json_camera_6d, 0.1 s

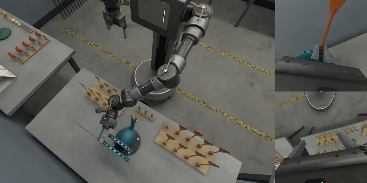R -112 -329 850, 4 44 90, 81 52 -28, 110. L -190 249 794, -36 90 -23, -53 0 85, 13. Base. Camera 1031, -4 -44 -90
{"right": {"position": [-0.112, -0.329, 0.850], "rotation": [0.588, -0.737, 0.333, 0.808, 0.517, -0.284], "gripper": 0.110}, "left": {"position": [-0.190, 0.249, 0.794], "rotation": [-0.767, -0.429, -0.478, -0.531, 0.003, 0.848], "gripper": 0.013}, "base": [0.000, 0.000, 0.000]}

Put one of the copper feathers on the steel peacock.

{"right": {"position": [-0.112, -0.329, 0.850], "rotation": [0.588, -0.737, 0.334, 0.808, 0.517, -0.283], "gripper": 0.110}, "left": {"position": [-0.190, 0.249, 0.794], "rotation": [-0.768, -0.424, -0.481, -0.533, 0.006, 0.846], "gripper": 0.028}, "base": [0.000, 0.000, 0.000]}
